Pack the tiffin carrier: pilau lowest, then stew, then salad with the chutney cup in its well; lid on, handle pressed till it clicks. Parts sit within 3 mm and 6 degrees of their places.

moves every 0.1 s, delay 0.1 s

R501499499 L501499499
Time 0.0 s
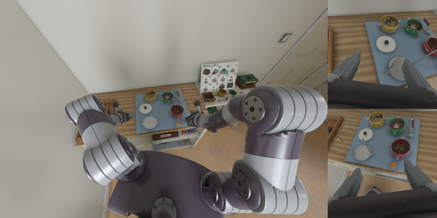C554 R533647345465571560586499551094e554542282 L433667366515562577598502479094e442568298

B500500503
B501498510
R500500499 L500499499 B502496520
B504494530
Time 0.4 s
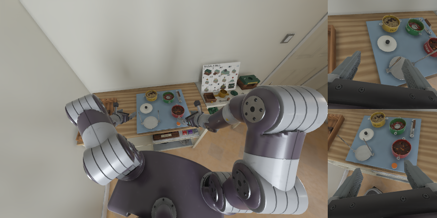C554 R533647345465571560586499551094e554542282 L433667366515562577598502479094e442568298

B505493539
B506492548
B506490556
B507489563
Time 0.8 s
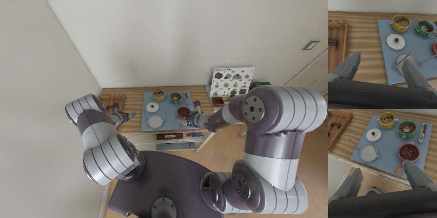C554 R533647345465572560586499551094e554542282 L433667365515562577598502479094e442568298

B508488569
B509487573
B510486578
B510486580
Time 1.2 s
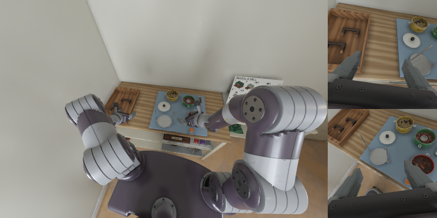C554 R533647345465571560586499551094e554542282 L433667366516562577598502479094e442568298

B510486581
B510485581
B509485580
B509486577
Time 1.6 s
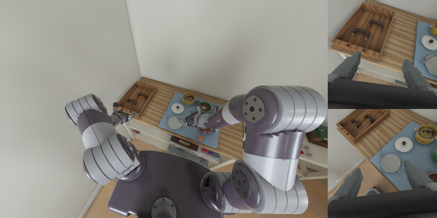C554 R533647345465572560586499551094e554542282 L433667365516562577598502479094e442568298

B509487574
B509488569
B507490562
B506491554
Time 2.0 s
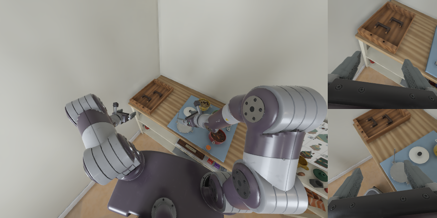C554 R533647345464572560586500551094e553542282 L433667365515562577598502479094e442568298

B505491547
B505493538
B503495528
B502497518
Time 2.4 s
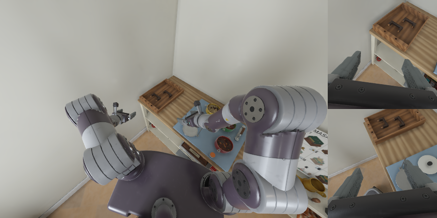C554 R533647345465571560586500551094e553542282 L433667366515562577598502479094e442568298

B501498509
hold
hold
hold
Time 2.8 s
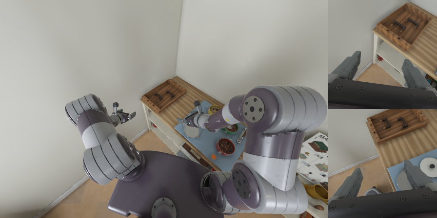C554 R533647345465572560586499551094e554542282 L433667366515562577598502479094e442568298

R501503499e500504500 L501503499e500504500
R501511499e500511500 L501510499e500511500
R500519499e500519501 L500518499e500519500
R500523500e500523502 L500523500e499524501
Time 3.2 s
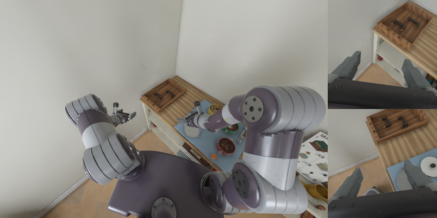C554 R533648345464572560586500551094e554543283 L433667366515562577598502479094e442569298

R500525500e500524502 L501525500e499525501
R501522499e500523500 L501523499e500523500
R501516499e500518495 L501516499e501518498
R501508499e500510496 L500507499e501509498
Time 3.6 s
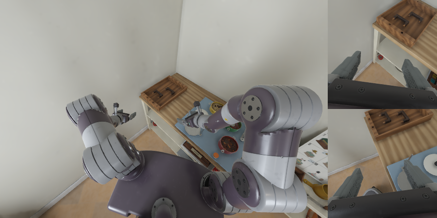C554 R533648345465572560586500551094e554543282 L433667365515562577598502479094e442569298

hold
hold
hold
hold
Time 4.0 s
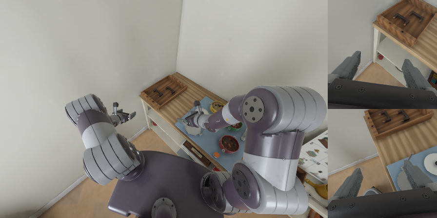C554 R533647345465572560586499551094e554543282 L433667366515562577598502479094e442569298

R511503506501501500460
R522506514501501501460
R532510521502501501460
R539512526502502501471
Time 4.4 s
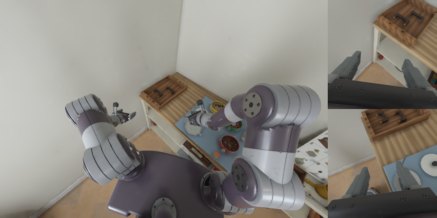C554 R541650351464570562586500550052e559546288 L433667366515562577598502479094e442569298

R543514528502503501500
R543513528503503501500
R543513528503503501500
R542513528503503501500
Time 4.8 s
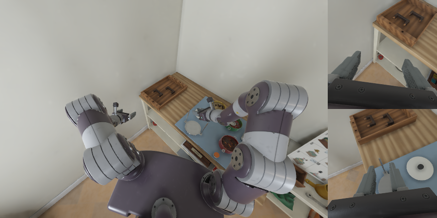C554 R559656363465567565588500547032e570554298 L433667366515562577598502479094e442569298

R542513528503503501500
R543513528503503501500
R543514528503503501500
R542515527503503501500
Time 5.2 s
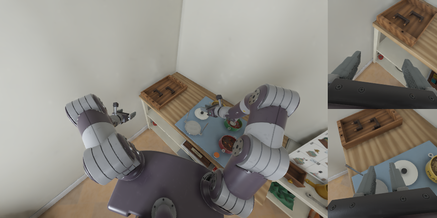C554 R577662375466564569590500545032e581565305 L433667366515562577598502479094e442569298

R541518527503504501500
R539521526503504501500
R538526525503503500500
R536529524503503500500
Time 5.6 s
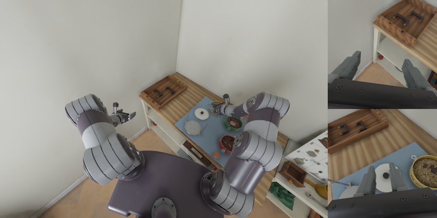C554 R593672387467561572591501541032e591581311 L433667365515562577598502479094e442569298

R534531522503503500500
R530532520503503501500
R523527515
R515519510502502500500
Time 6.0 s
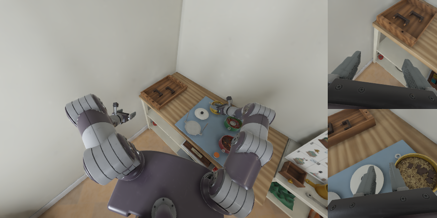C554 R606686396468558575592501539032e598600314 L432667365515562577598502479094e441569298

R508509505
hold
hold
hold
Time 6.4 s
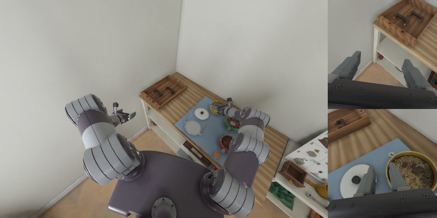C554 R608688397469557576593500538032e599605314 L432667365515562577598502479094e442569298

hold
hold
R499499500
R499498500
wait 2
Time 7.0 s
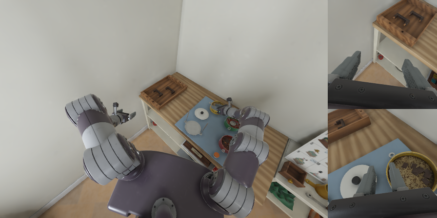C554 R608688397469557576593500537032e599604314 L432667365515562577598502479094e441569298

hold
R503499497497497499500
R507501495495494498500
R504510500497496498500
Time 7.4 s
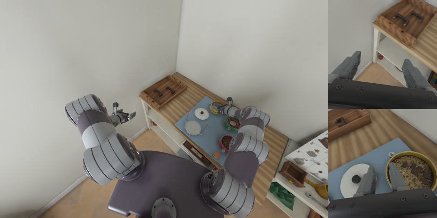C554 R609688397467561572591500541032e600605314 L433667365515562577598502479094e442569298

R499519506
R496520508
R497516505500500500500
R499509501
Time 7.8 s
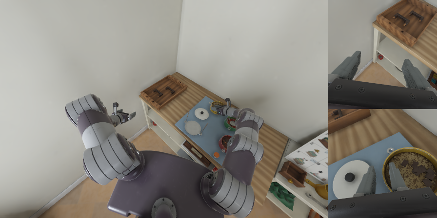C554 R609696399466562571590500543032e599615315 L432667365515562577598502479094e441569298

L500499498
hold
R499499499500500500468
hold
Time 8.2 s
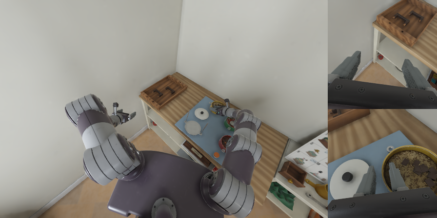C554 R609697399466562571590500543011e599616315 L433667365515562577598502479094e442569298

hold
hold
hold
hold
R497486497
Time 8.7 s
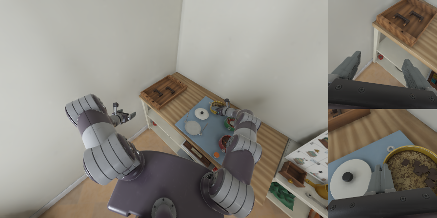C554 R608697399466562571590500543004e598616315 L433667365515562577598502479094e441569298

R493474494
R484465487501501499500
R474464478501502499500
R469463473
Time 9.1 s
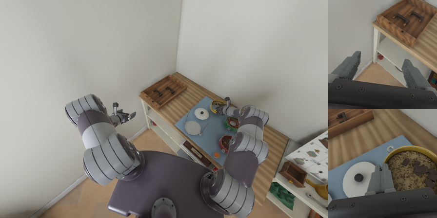C554 R602686394468562572592500540004e596597314 L432667365515562577598502479094e441568297

R467464471500501500500
R466464471500501500500
R465464472501501500500
R466465472501501500500
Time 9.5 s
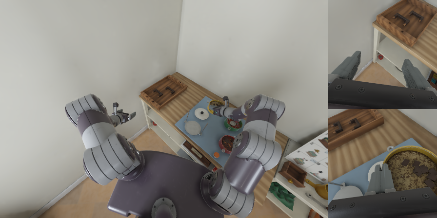C554 R588671381471562573593500537004e588576308 L433667365515562577598502479094e442569298

R466465471500501500500
R466465471500501500500
R466465471501501500500
R466465471501502500500
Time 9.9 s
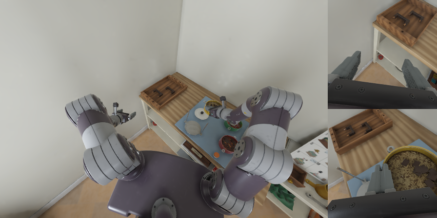C554 R574657369473562573594501534004e577559299 L433667365515562577598502479094e442569298

R468467473
R474473478501500500500
R482480484501500500500
R490488491
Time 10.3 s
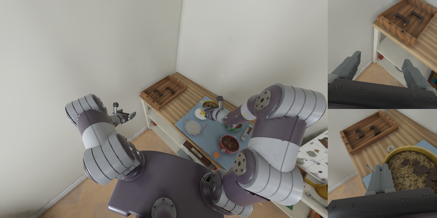C554 R563646360474562574595501532004e568548289 L433667366515562577598502479094e442569298

hold
R500497500501500499500
R501498500
hold
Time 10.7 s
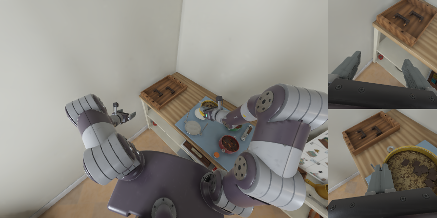C554 R562646359474562574595501532004e567548287 L433667365515562577598502479094e442569298

hold
hold
R501498498
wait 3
R487498493501500498500
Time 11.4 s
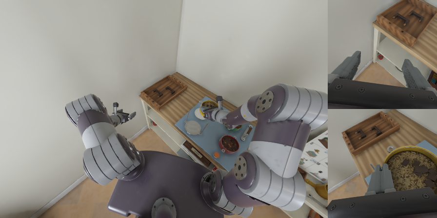C554 R563646359474562574595501532004e567548287 L433667365515562577598502479094e442569298

R474500488
R465502485500499498500
R463505485500498498500
R473514488
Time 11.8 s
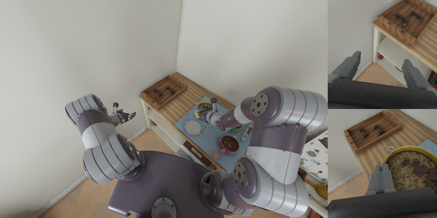C554 R551647355475563574595499532004e559547285 L433667365515562577598502479094e442569298

R487522493
R496522497
R500518498e502515518
R501514498e502513514
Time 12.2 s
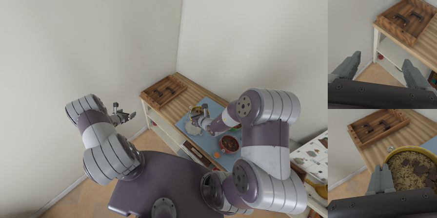C554 R545656352475563574594499534004e558553292 L433667365515562577598502479094e442569298

R501514498e501512511
R500518498
R500524498
R501534499
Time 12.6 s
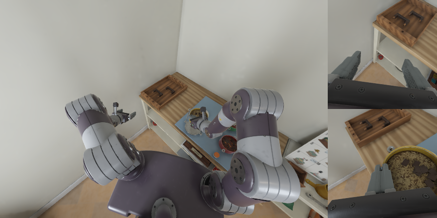C554 R545663352475562574594499534004e559561299 L433666365515562577598502479094e442568298

R501544499
R501548498
R501547497
R501536497
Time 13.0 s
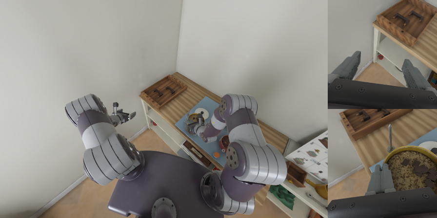C554 R545683352474562574594499534004e560581306 L433667365515562577598502479094e442568297

R501525497
R501517498
R501513498
R501506498
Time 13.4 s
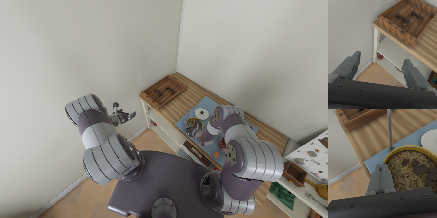C554 R545694352475563574594499534004e560590305 L433667365515562577598502479094e442568298

hold
hold
Re499502480
Re499502480
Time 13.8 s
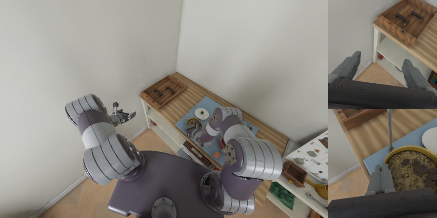C554 R545695352475562574594498534004e560590305 L433667365515562577598502479094e442568298

hold
R501500498500500500520
hold
Re499500497
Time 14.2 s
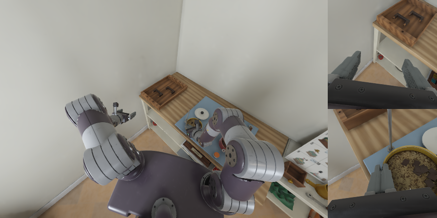C554 R545695352474562574594499534024e560590304 L433667365515562577598502479094e442568298

hold
hold
hold
hold
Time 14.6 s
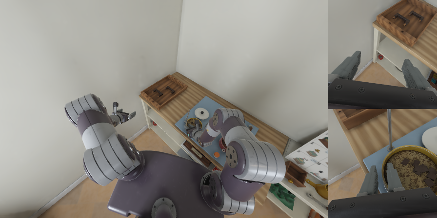C554 R545695352475562574594498534024e560590303 L433666365515562577598502479094e442568298

hold
hold
R501500500
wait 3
R501486496e499487488
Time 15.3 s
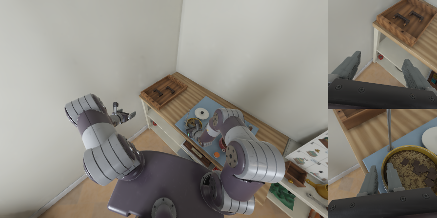C554 R546695352475562574594498534024e560590304 L433666365515562577598502479094e442568298

R503472492500501500508e499475474
R509465484500504500500
R514463478500508500500
R519461473500511500500
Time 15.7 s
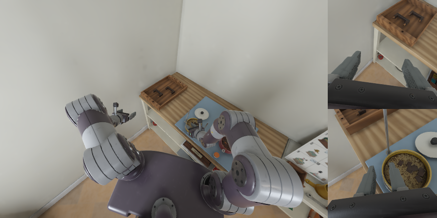C554 R549682347479563575596498528032e560578293 L433667365516562577598502479094e442569298

R523460470500512500500
R528462468500513500500
R534465468500514501500
R541472470501514501500
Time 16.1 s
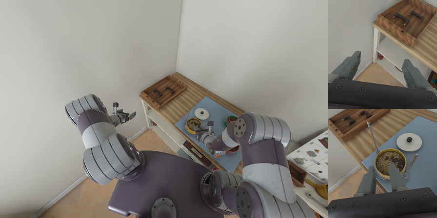C554 R561666333494562578600499509032e562562277 L433667366516562577598502479094e442569298

R547479473501515500500
R552486476500516500500
R555492478500516500500
R557497479500515499500
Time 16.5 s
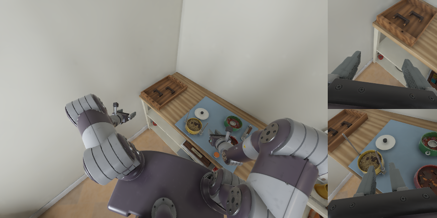C554 R582659323510562578599500487032e569556268 L433667366516562577598502479094e442569298

R558499480500515499500
R558500480500514500500
R558501480499514500500
R557504480499516500500
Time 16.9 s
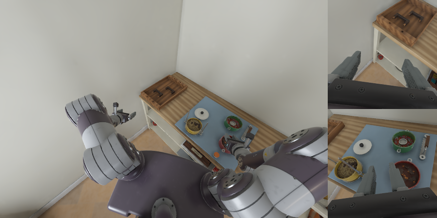C554 R606659314525562574595500468032e579556264 L433667366516562577598502479094e442569298

R554509481500518499500e527509500 Le500500499
R548519483500518499500e529519504
R541531485500517499500
R530542489500516500500
